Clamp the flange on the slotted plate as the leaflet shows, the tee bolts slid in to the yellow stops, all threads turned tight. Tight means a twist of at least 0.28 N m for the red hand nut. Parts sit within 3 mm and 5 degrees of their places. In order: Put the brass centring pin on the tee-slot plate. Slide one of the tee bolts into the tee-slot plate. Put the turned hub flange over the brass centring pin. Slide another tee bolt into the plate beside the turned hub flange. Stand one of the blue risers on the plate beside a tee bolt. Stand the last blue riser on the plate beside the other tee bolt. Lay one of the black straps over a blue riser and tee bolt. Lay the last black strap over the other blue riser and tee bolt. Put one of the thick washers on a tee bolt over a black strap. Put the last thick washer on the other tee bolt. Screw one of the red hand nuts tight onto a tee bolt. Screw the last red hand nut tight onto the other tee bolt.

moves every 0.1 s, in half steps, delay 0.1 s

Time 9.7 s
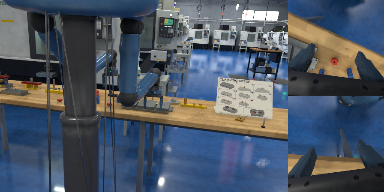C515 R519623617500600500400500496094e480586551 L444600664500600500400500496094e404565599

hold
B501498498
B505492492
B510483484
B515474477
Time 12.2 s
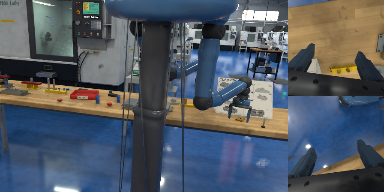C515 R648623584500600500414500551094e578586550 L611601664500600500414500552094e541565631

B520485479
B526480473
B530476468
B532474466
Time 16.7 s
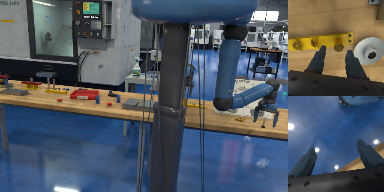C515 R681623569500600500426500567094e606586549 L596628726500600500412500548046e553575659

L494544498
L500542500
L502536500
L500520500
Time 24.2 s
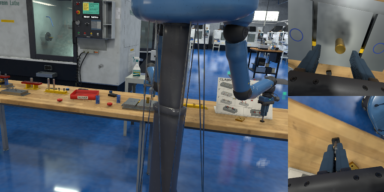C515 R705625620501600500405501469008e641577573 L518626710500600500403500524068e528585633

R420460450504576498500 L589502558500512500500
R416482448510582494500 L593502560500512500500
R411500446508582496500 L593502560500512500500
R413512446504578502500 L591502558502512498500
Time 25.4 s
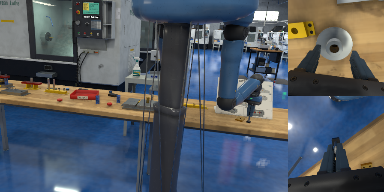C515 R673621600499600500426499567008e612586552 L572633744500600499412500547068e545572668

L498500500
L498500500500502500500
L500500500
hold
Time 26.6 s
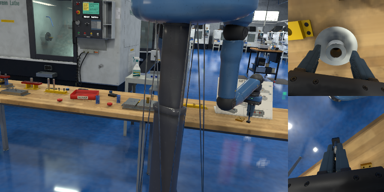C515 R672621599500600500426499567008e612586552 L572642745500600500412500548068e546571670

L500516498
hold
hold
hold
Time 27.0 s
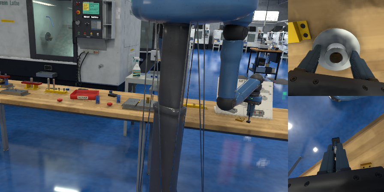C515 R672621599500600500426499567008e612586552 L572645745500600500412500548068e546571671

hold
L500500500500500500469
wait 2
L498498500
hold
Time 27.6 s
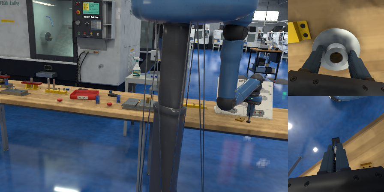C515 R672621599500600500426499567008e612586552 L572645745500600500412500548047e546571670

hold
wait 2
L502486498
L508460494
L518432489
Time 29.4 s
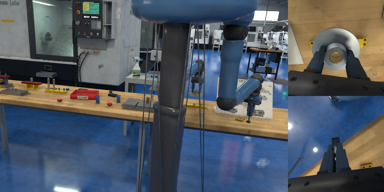C515 R672621599500600500426499567008e612586552 L614615713500600500411500545047e560574656

L512492489
hold
hold
hold
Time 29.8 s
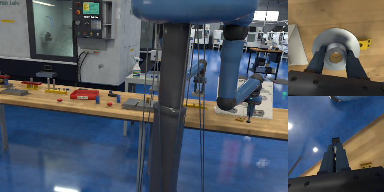C515 R672621600500600500426499567008e612586552 L616615711500600500411500545047e562574655

hold
hold
L500496498
hold
hold
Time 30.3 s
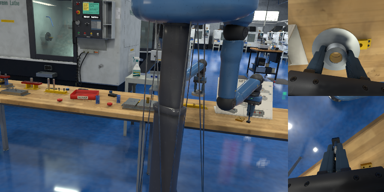C515 R672621600500600500426499567008e612586552 L616615711500600500411500545047e562574655

B499501501
B492504504
B480508509
B468513515
R488492495500500498500 B458517520
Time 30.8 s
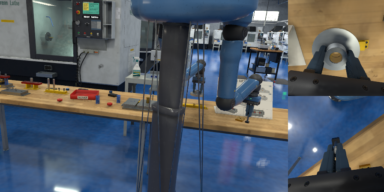C515 R670622600499600500425499566008e609586552 L612615710499600499410499544047e557574654

B451520523
B449521524
B453519523
B461516519
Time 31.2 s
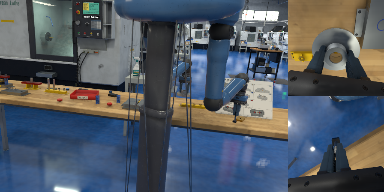C515 R646620597500600500421500561008e590586545 L581614703500600500408500538047e531574644

B472511514
B485506508
B496504504
B498509506
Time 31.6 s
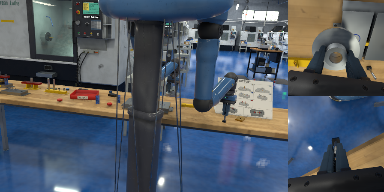C515 R631620594500600500418500557008e578586541 L561614697500600500406500534047e515574636

B494520513
B488530520
B484538524
B483540525
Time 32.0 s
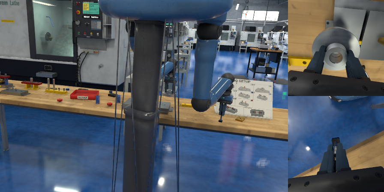C515 R622622603499600500416499553008e567586547 L548615703499600500404499530047e499574639

B484539524
B486533521
B490524516
L514496497 B495513510
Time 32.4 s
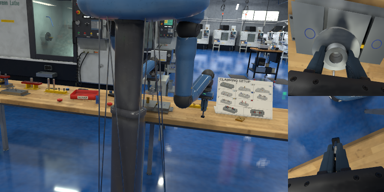C515 R599620613501600500412501548008e554586553 L519615707501600500403501523047e480574641

hold
hold
hold
hold
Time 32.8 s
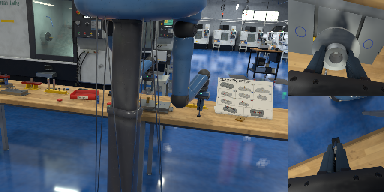C515 R596621615500600500411500546008e550586554 L514615708500600500402500522047e475574641

hold
hold
hold
hold
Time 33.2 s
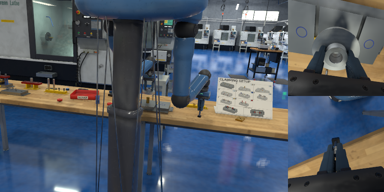C515 R596621615500600500411500546008e550586554 L514615708500600500402500522047e475574641

hold
L502516496
L502534496
L500534496
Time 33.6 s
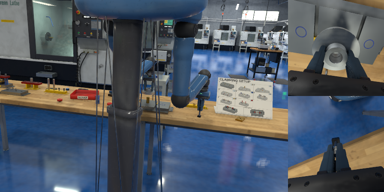C515 R597621615500600500411500546008e550586554 L514616708500600500402500522047e475574640

L498524500
L498524500
L500530498
L502538498
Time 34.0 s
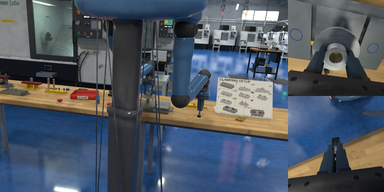C515 R596621615500600500411500546008e550586554 L514624708500600500402500522047e475575639

L500542498
L500538498
L500528500
L502514498
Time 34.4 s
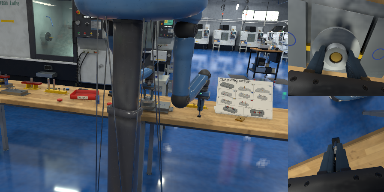C515 R596621615500600500411500546008e550586554 L514633708500600500402500522047e474575639

hold
hold
L500500498498500500516
hold
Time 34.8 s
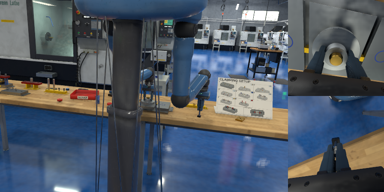C515 R596621615500600500411500546008e550586554 L514636708500600500402500522047e474575639

hold
hold
L500500500500500500500
hold
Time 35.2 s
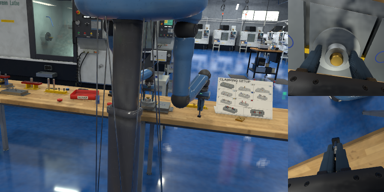C515 R596621615500600500411500546008e550586554 L515636708500600499402500522063e474575639

R496496502502498500500 L500494500
R483480513508484496500 L500474500
R465466526512468491500 L498454500500498500500
R440470541512448491500 L494450510500486500500
R418480552510430494500 L491460526500472500500
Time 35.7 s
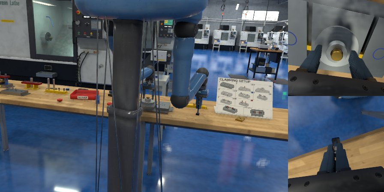C515 R591616619503600506405501530008e549586552 L514629708500600500402500520063e474575640

R408490556504422496500 L484478555500446500500
R406494556498420498500 L477494573500426500500
R407496558498420498500 L479500567500432500500
R407496558500420498500 L486500549500450500500
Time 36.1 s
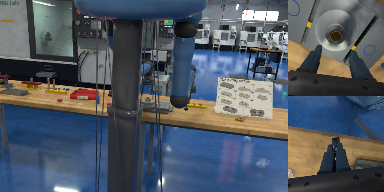C515 R574614629503600509402504480008e549586554 L511625718500600500401500483063e475570647

R406496556504420496500 L493498524502474500500
R408494554504420496500 L496498504
R406494554500420496500
R406496554496420494500
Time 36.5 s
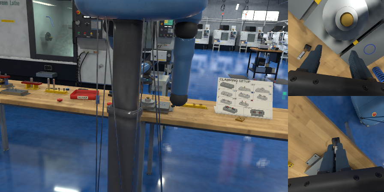C515 R553613642500599511432508427008e549585562 L509625725500600500408500460063e476567652

R408496554496422494500 L500500500500500500500
R412496554496424496500
R430496545498438496500
R451496530500456498500
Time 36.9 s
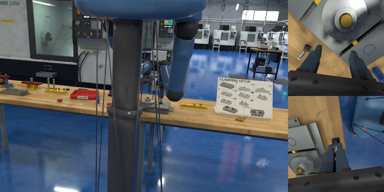C515 R533613654499600507485507401008e545583576 L509625725500600500408500460063e476567652

R475496513502478500500
hold
hold
R502500500
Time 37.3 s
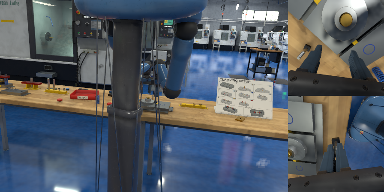C515 R526612658499600507505507400008e542581580 L509625725500600500408500460063e476567652

L500500502
hold
R500500502
R500500502
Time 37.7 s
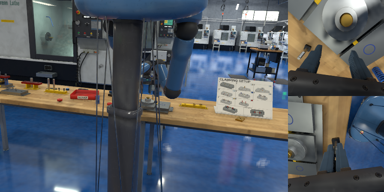C515 R527612658498600507505507400008e542581580 L509625725500600500408500460063e476567652

hold
R500498500
hold
hold
B501504497
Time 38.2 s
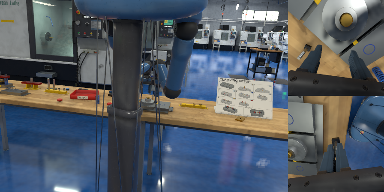C515 R527613658498600507505507400008e542581581 L509625725500600500408500460063e476567652

B505514486
B510529472
B514541459
B517549451
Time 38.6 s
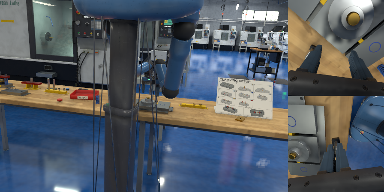C515 R527612663499600508497508400008e536581585 L515624730500600501405500468063e475567661

B519552449
B518550452
B515542458
B511530468
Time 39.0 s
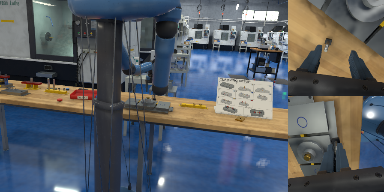C515 R525613676500600507483507402008e524581596 L523626745500600500402500482063e475567680

B506515483
hold
hold
hold
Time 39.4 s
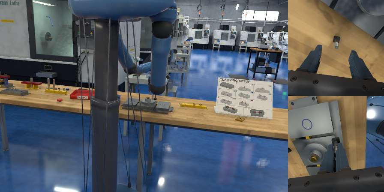C515 R527613678500600507480507402008e522581598 L527626746500600500401500485063e476567684

hold
hold
hold
hold
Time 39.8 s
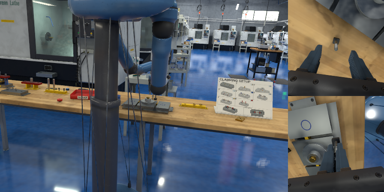C515 R527613677500600507480507402008e523581598 L527625746500600500401500485063e476567683

hold
hold
hold
L498516500500508500469
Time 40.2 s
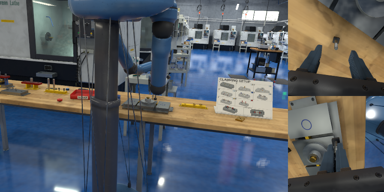C515 R527612677500600507480507402008e522581598 L527625746500600500401500485063e476567684

L498536504500514500500
L498544504
L500542502
L500538498
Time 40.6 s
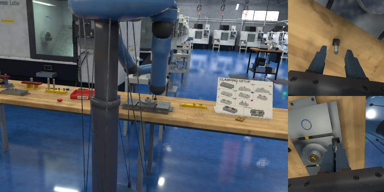C515 R527613677500600507480507402008e522581598 L527634747500600500400500491032e477567684

L500530496
L500516498
hold
L500500500
